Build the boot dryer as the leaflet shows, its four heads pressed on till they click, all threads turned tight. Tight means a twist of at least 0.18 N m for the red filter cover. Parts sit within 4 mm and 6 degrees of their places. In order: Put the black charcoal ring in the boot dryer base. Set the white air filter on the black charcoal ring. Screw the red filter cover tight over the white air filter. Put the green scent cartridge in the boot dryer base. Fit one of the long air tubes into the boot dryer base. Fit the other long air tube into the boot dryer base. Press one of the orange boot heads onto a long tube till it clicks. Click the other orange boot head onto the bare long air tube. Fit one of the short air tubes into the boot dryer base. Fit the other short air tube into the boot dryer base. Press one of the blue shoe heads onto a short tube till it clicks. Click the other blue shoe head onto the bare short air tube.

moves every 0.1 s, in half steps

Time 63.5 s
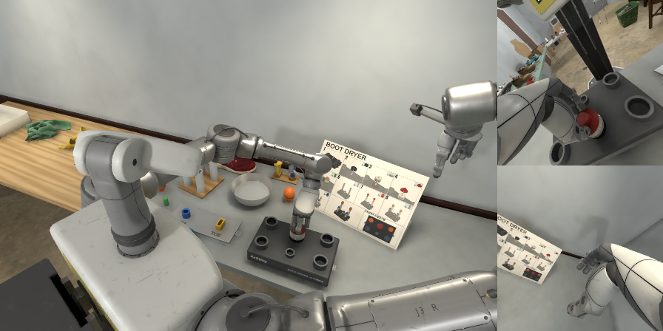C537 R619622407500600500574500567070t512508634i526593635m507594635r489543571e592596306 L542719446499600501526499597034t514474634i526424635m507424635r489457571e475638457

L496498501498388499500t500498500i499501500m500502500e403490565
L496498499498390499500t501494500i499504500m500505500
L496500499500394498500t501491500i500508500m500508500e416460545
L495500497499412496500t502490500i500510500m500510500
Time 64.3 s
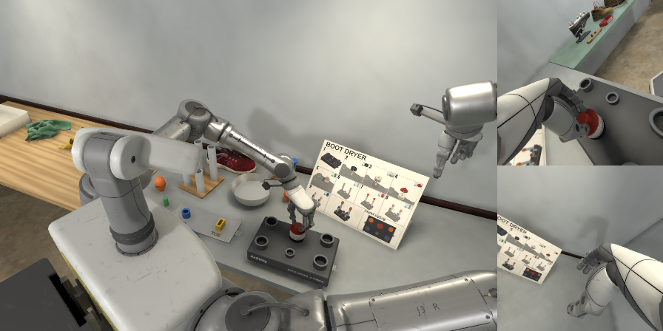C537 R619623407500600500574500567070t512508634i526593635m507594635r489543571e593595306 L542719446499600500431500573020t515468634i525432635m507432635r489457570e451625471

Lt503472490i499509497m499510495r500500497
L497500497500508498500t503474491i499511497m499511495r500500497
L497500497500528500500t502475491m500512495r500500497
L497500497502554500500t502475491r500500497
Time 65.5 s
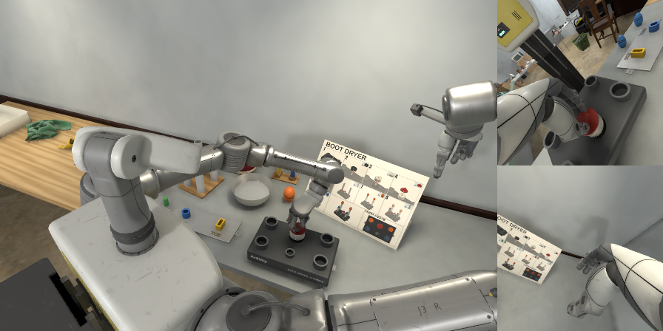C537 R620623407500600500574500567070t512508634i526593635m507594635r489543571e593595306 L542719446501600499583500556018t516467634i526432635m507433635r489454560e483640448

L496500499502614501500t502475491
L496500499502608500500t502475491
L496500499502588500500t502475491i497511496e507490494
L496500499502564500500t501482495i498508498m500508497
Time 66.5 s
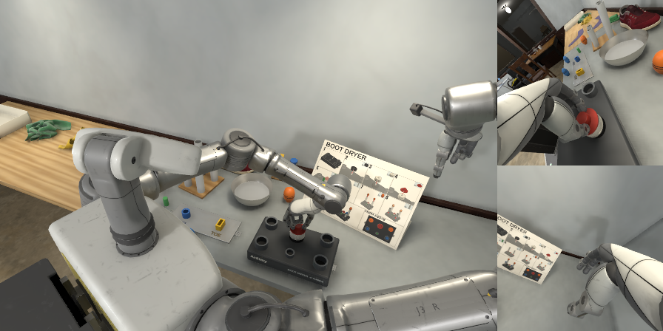C537 R619622407500600500574500567070t512508634i526593635m507594635r489543571e593595306 L542720446500600499598500479022t515469634i527430635m506431635r489454560e487637445

Lt499506500i500493500m500492500r500501504
Lt499506500i499495500m501494500r500501506
Lt499503500r500501507
Lr500501506
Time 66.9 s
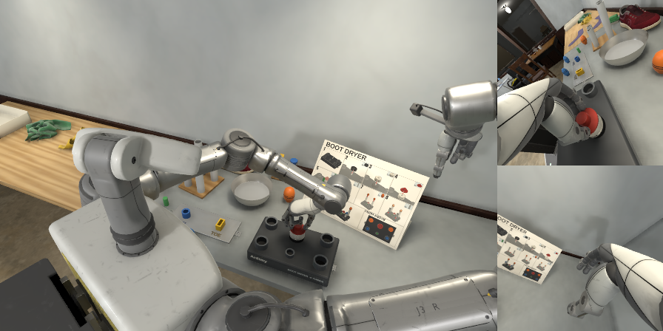C537 R619622407500600500574500567070t512508634i526593635m507594635r489543571e593595306 L542720446500600500598500479034t514475634i526424635m507424635r489455566e487637445

L496496499r500501505
L496496499500496500500r500501503
L496496501500474500500r500501502
L496496501500446500500
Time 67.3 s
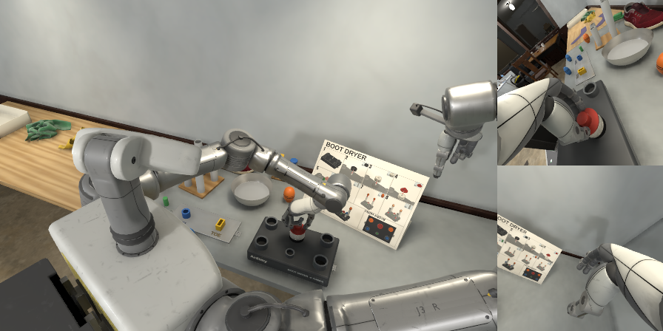C537 R619622407500600500574500567070t512508634i526593635m507594635r489543571e593595306 L542719446500600500599500487034t514475634i526424635m507424635r489456571e487637445

L496496499500418500500e507514488
L498498499500400500500
L498498499500392500500
L494500500500390500500e465506533
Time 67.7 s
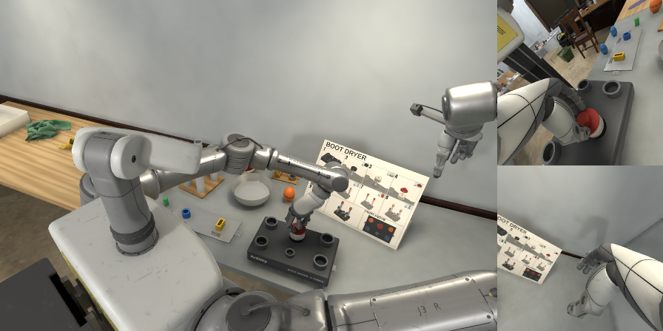C537 R620622407500600500574500567070t512508634i526593635m507594635r489543571e593595306 L542719446500600500584500555034t514475634i526424635m507424635r489457571e485640447

L494498501500390498500
L494496501498388499500
L494496501498388499500e414494569
L496496501500390498500t500498500i500501500m500501500
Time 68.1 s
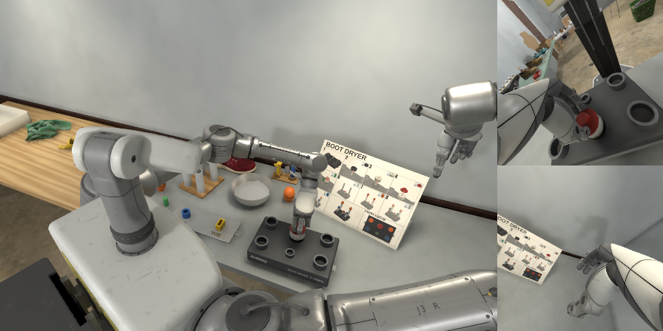C537 R619622407500600500574500567070t512508634i526593635m507594635r489543571e593595306 L542719446499600501515500599034t514475634i526424635m507424635r489457571e469638460

L498498499500390498500t501495500i500505500m500505500e409474558
L496500499499394496500t501492500i500508500m500508500
L496498499499412496500t502490500i500510500m500511500
L495498497497438497500i500510500m500510500e465460517
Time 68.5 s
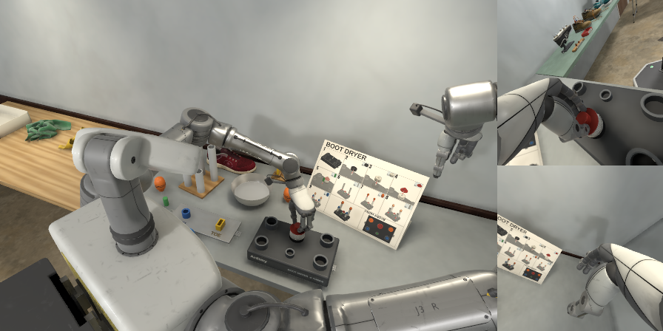C537 R619622407500600500574500567070t512508634i526593635m507594635r489543571e593595306 L542719446499600500443499582022t515469635i526431635m507431636r489457571e452630471

L495500497497468497500t500494498i499501499m500501499r500500499
L495500497500490498500t501483494i498503497m499504496r500500497
Lt503474490i498507496m499508494
Lt502475491r500500497
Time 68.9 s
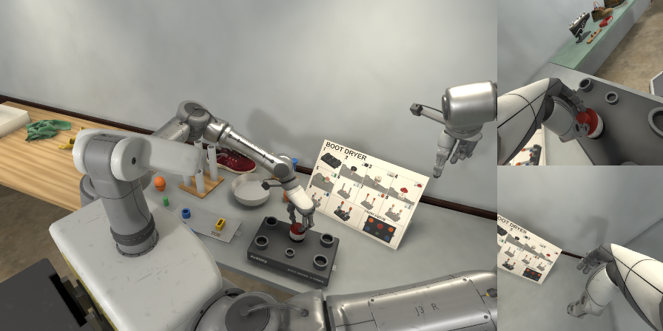C537 R619623407500600500574500567070t512508634i526593635m507594635r489543571e593595306 L542720446500600499431500573019t516467634i525431635m506431635r489457569e450626472

L497498497500506500500t502476492i499511497m500511496r500500497
L497498497500528500500t502477492r500500497
L497498497502554500500t502477492r500500497
L497500497502582500500t502477492r500499497e556554470
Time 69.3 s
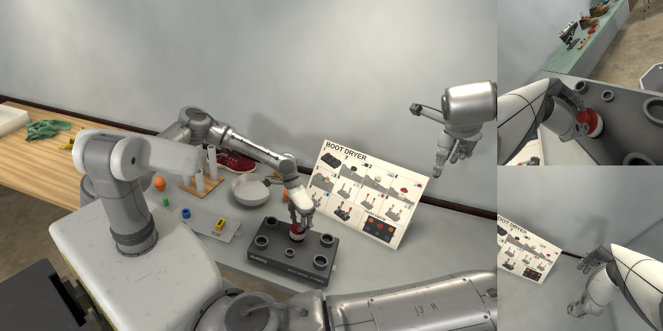C537 R619622407500600500574500567070t512508634i526593635m507594635r489543571e592595306 L542720446500600500448500585019t516467634i526432635m507432635r489457565e452632471

L497500497500602500500t502476492r500499497
L497500497500610500500t502476492r500499497e608538436
L497500497500612500500t502476492r500499498
L497500497500614500500t502476492e605518416
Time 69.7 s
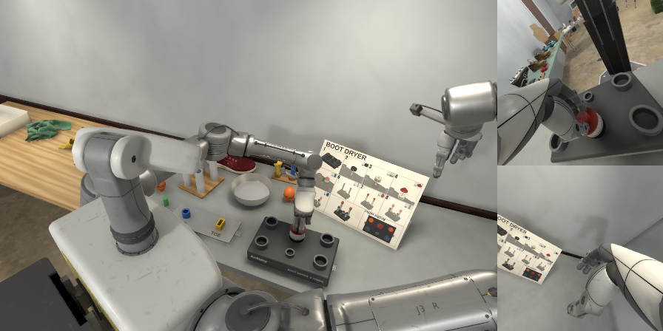C537 R619623407500600500574500567070t512508634i526593635m507594635r489543571e593595306 L542720446501600499524500597019t516467634i526432635m507432635r489455562e471639459

L495498497502612501500t502476492r500498499
L495500497502612501500t502476492e578504423
L495500497502614501500t502476492
L495498497502614501500t502476491
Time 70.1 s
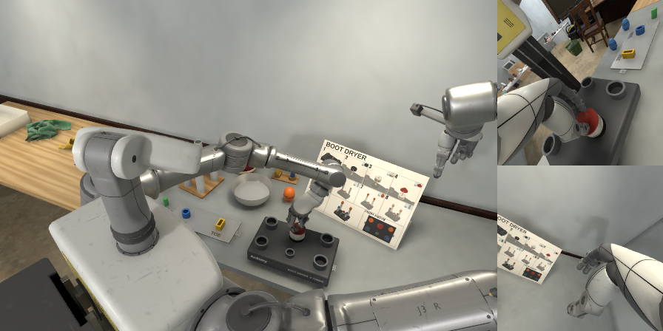C537 R620622407500600500574500567070t512508634i526593635m507594635r489543571e593595306 L542720446500600499588500547019t516467634i526432635m507432635r489453561e486640446

L495498497502608500500t502476491e520490481
L496500499502588500500t502475491
L496498499502564500500t501483495i498507498m500507497
L496498499502534500500t500495499i500502499m500502499
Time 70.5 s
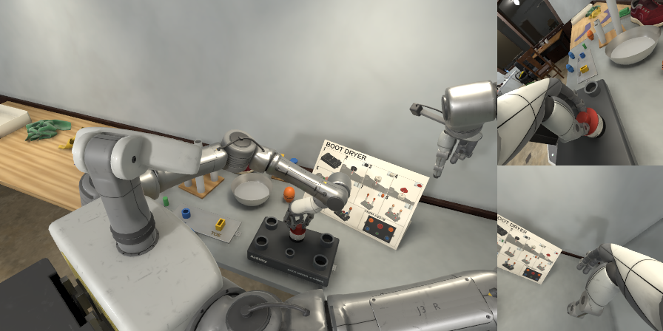C537 R619622407500600500574500567070t512508634i526593635m507594635r489543571e593595306 L542720446500600499599500484019t516467634i526432635m507432635r489453561e487637445

Lt500501500i500499500m500499500
hold
Lt500501500i500499500m500499500
Li500499500m500499500
Lt500503500i500496500m500496500
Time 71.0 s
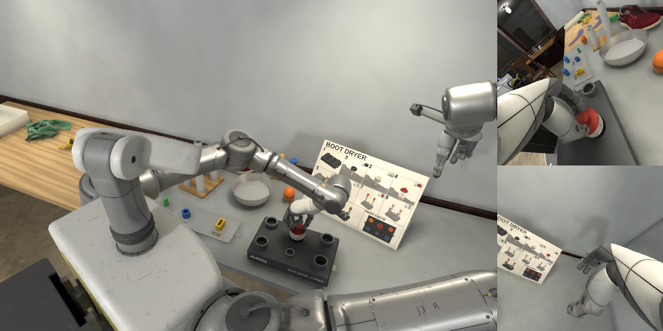C537 R619622407500600500574500567070t512508634i526593635m507594635r489543571e593595306 L542720446500600499598500479024t515470634i526430635m507430635r489453561e487637445

Lt499505499i500494500m500494500r500501503
Lr500501506
Lt500502500r500501506
Lr500501506
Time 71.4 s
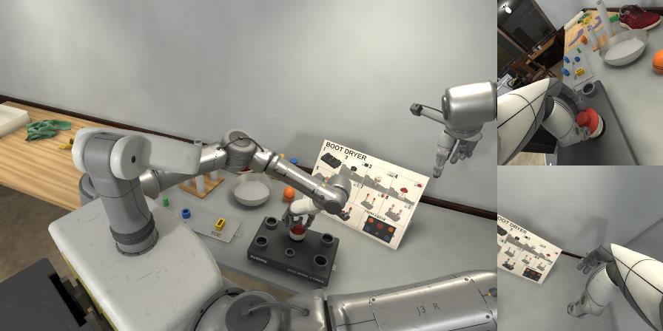C537 R619622407500600500574500567070t512508634i526593635m507594635r489543571e593595306 L542720446500600500598500479034t514475634i526424635m507425635r489455566e487637445

L496496499i499500501r500502505
L496496499500496500500
L498496500500474500500r500501502
L498496500500446500500
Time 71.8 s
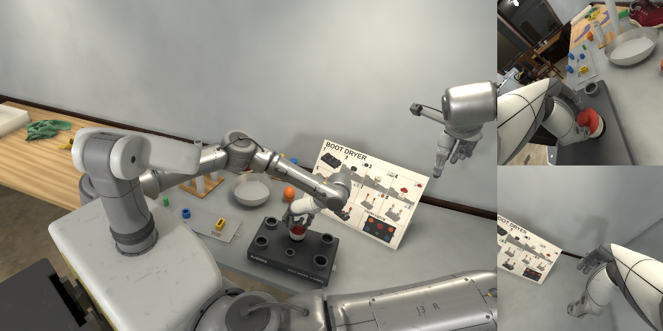C537 R619622407500600500574500567070t512508634i526593635m507594635r489543571e593595306 L542719446500600500600500493033t514474634i525424636m507425635r489457571e487638445

L496496499500420500500e509512487
L496498499500400500500
L496498501500390500500
L494498501500390500500e465508533
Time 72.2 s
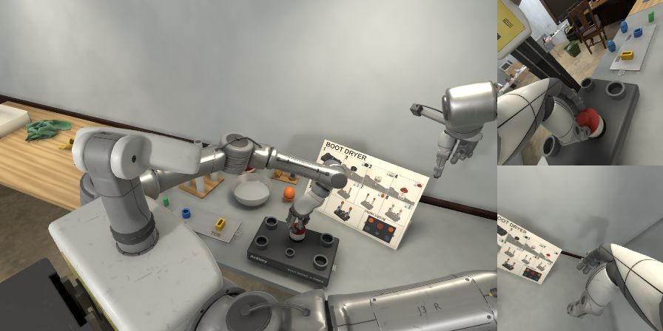C537 R619623407500600500574500567070t512508634i526593635m507594635r489543571e593595306 L542719446499600500578500563033t514474634i525424636m507425635r489457571e485640446

L494498500500390498500
L496498499498388499500e425498564
L494496501498388499500
L496496501500388498500t500499500i500503499m500501500e405488567
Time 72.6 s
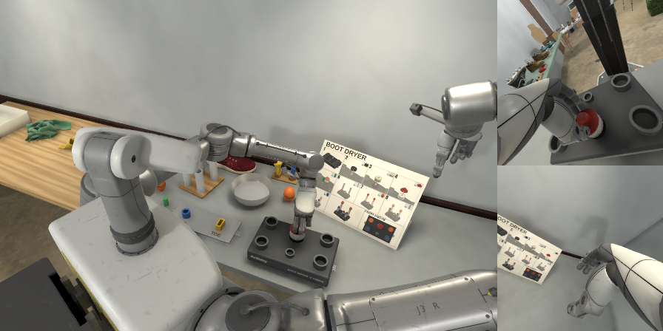C537 R619622407500600500574500567070t512508634i526593635m507594635r489543571e593595306 L542719446499600501505499600033t515474634i525424636m507425635r489457571e470639460

L496498499500390498500t501495500i500507499m500505500
L496498499497394497500t501492501i500510500m500508501e417468547
L495500497497412497500t502490500i500511500m500510500
L495500497499438496500t501492500i500504500m500507500
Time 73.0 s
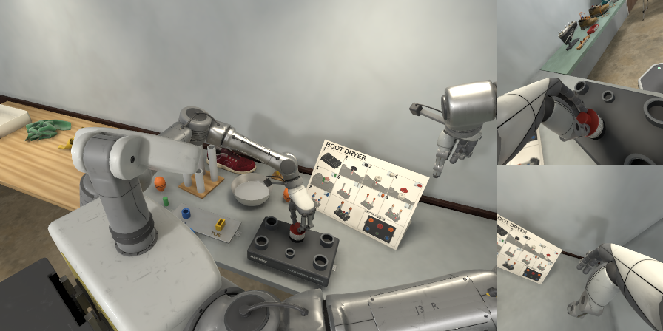C537 R619622407500600500574500567070t512508634i526593635m507594635r489543571e593595306 L542719446499600500438500579021t515470635i526433636m507432636r489457571e452631471

L495500497499468496500t501491497i499503498m500502498r500500499
Lt502481493i498506497m500505496r500500497
Lt502478492i498508497m500507496
Lt502477492i498510497m499509496r500500497
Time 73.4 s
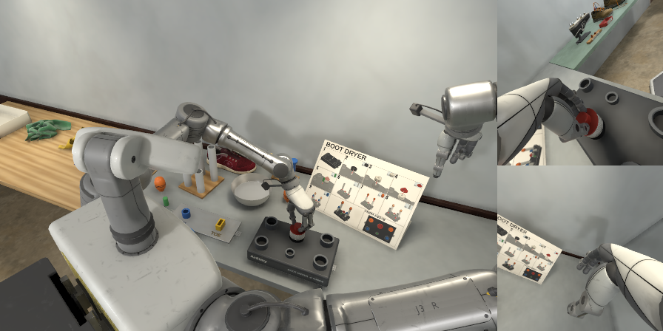C537 R619623407500600500574500567070t512508634i526593635m507594635r489543571e593595306 L542720446500600499432501573019t516468634i525432635m507432635r489457568e450628472

L497498497500506500500t502477492i498511496r500500497
L497498497502526500500t501480493i499510496m500508496r500500497e517524492
L498498499502552500500t502478492i499511496m500509496r500500497
L498500499500582500500t502478492r500499497
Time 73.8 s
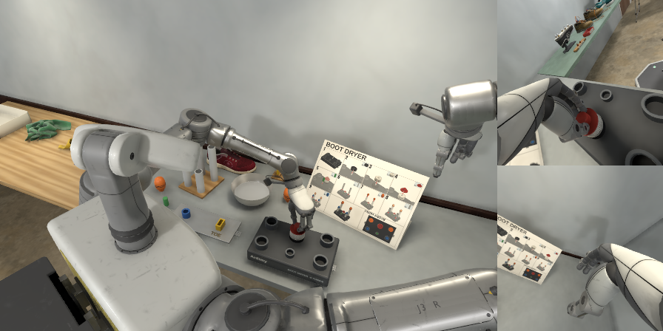C537 R619622407500600500574500567070t512508634i526593635m507594635r489543571e593594305 L542720446500600500454500589019t516467634i526432635m506432634r489457565e452632470

L498498499500602500500t502478492r500499497e587548452
L499498496500610500500t501478492r500499497
L499498496500612500500t501478492r500499498e615524424
L497498497500614502500t501478492
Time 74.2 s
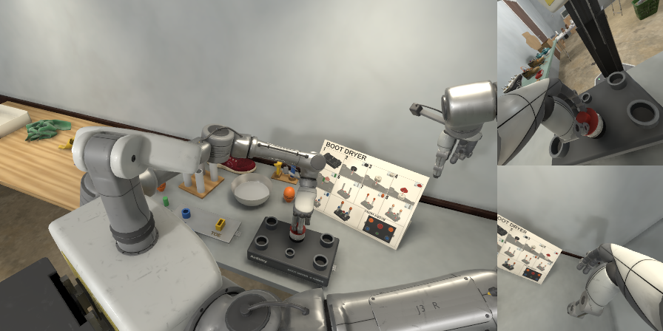C537 R619623407500600500574500567070t512508634i526593635m507594635r489543571e593595306 L542720446501600499534501594018t516467633i526432635m506432634r489455561e471640459

L497498497502612501500t501478492r500498499e595512417
L495498497502612501500t501478493
L495498497502612500500t501478493m500508497e557496440
L495498497502612500500t501478493
